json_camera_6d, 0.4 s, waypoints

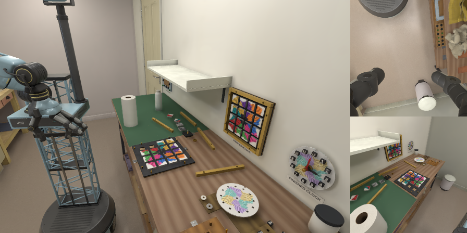R -542 87 816, 5 91 41, 99 -11 12, 78, tips 0 -52 176, 30 124 157, 0 49 178, -30 124 157. Base. Camera 1734, 1 -91 -42
{"arm": {"position": [-0.542, 0.087, 0.816], "rotation": [-0.152, -0.403, 0.902, 0.987, -0.110, 0.117], "gripper": 0.078, "thumb": [0.000, -0.052, 0.176], "index": [0.030, 0.124, 0.157], "middle": [0.000, 0.049, 0.178], "ring": [-0.030, 0.124, 0.157]}, "base": [0.000, 0.000, 0.000]}

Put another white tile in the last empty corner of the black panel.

{"arm": {"position": [-0.541, 0.086, 0.817], "rotation": [-0.149, -0.399, 0.905, 0.988, -0.108, 0.115], "gripper": 0.080, "thumb": [0.000, -0.052, 0.176], "index": [0.030, 0.124, 0.158], "middle": [0.000, 0.050, 0.178], "ring": [-0.030, 0.124, 0.157]}, "base": [0.019, 0.001, 0.127]}
